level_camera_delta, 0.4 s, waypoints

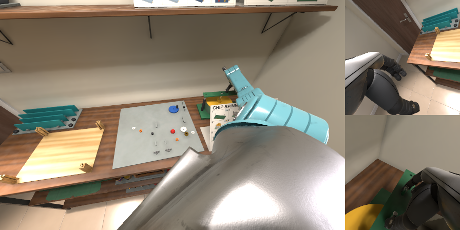R 433 498 689, -3 95 31, 100 0 10, 44, tips 15 7 124, 15 88 125, 6 45 63. L -558 240 -122, 0 100 0, 89 0 -45, 60, tips 15 -9 125, 23 -84 126, 7 -85 126. Base. Head -49 48. Camera 703, 0 74 67, 100 0 0

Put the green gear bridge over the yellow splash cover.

R500509500499500502485t502519499i501482500m500500500 L500500500500500500501t500500500i500500500m500500500 B500500500
